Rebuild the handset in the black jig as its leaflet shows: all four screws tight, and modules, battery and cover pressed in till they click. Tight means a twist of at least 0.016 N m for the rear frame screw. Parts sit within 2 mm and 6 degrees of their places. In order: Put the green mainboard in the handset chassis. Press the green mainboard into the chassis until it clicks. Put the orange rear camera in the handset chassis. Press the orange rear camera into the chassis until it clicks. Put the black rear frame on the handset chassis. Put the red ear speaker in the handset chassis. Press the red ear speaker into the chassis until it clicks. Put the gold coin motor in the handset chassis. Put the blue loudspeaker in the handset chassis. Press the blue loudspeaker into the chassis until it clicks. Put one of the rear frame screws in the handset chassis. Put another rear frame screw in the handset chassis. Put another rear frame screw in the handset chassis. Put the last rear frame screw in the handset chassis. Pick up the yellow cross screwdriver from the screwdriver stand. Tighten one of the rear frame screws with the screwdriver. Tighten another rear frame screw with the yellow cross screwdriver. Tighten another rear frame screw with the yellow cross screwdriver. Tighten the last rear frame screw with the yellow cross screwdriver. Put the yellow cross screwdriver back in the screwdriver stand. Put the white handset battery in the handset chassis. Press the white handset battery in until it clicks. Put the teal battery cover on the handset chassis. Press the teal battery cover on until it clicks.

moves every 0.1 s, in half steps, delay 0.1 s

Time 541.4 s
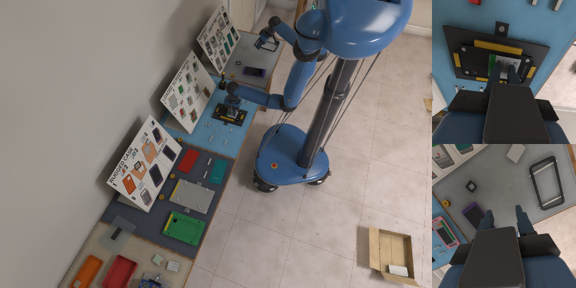C559 R556847650473593524565499576050e630807584 L506875531500600500593500462020e576808495

hold
hold
hold
L500512500
L500506500
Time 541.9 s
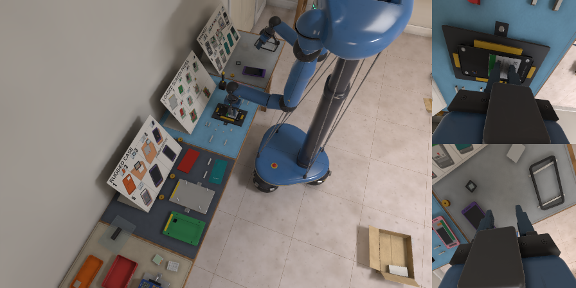C559 R556847650473593524565499576050e630807584 L506875531500600500593500462020e576808495

L500494500
L498482499
L496472489502500505500
L494470478502500510500
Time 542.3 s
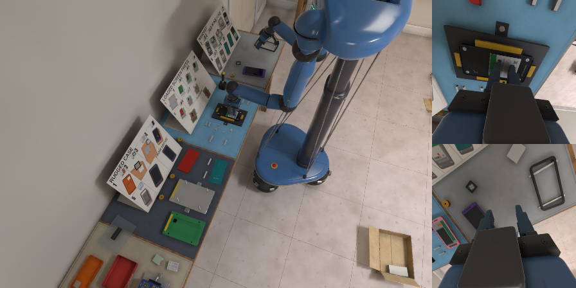C559 R555847650473593524565499576050e630807584 L505873530500600500593500462020e578808494

L489470465503500514500
L484472452504498517540
L479478438504498521540
L475486426502498525540
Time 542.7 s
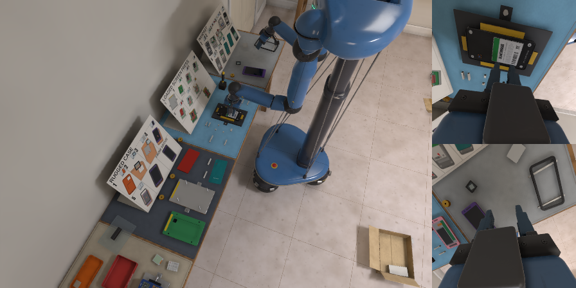C559 R555847650473593524565499576050e630807584 L503867523490599502592510463020e583808492

L474492415500496524540
L472496403497496523540
L471498396493496521540
L470500393492496518526
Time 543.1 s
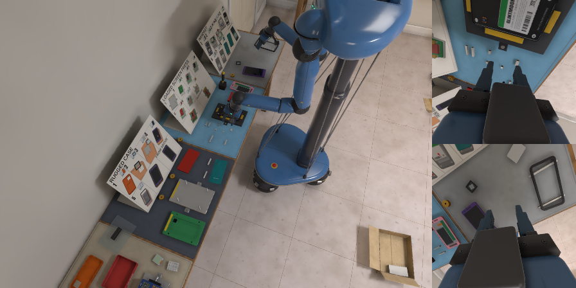C559 R555847650473593524565499576050e630807584 L497865502471596502590528465060e594807492

L472500394491496511500
L474502395489496506500
L475502393489494500500
L477502392491494492500
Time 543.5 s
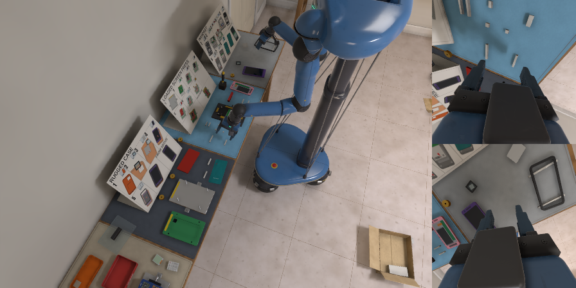C559 R555847650473593524565499576050e630807584 L492865482464593496588533466079e592807494

L478502395491496485500
L480502395494496480500
L482504401497496472500
L484508406501496468500
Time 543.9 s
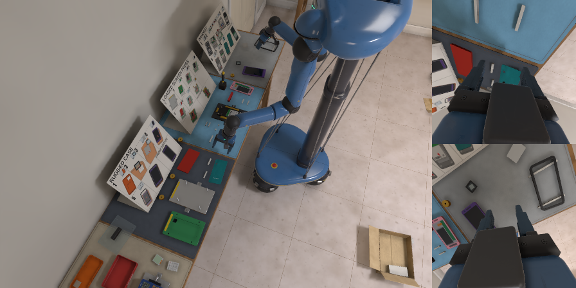C559 R555847650473593524565499576050e630807584 L487865456476597490593520468079e572807490

L488512418501496468500
L490516432503496469500
L495518447504496471500
L497518457503498477500
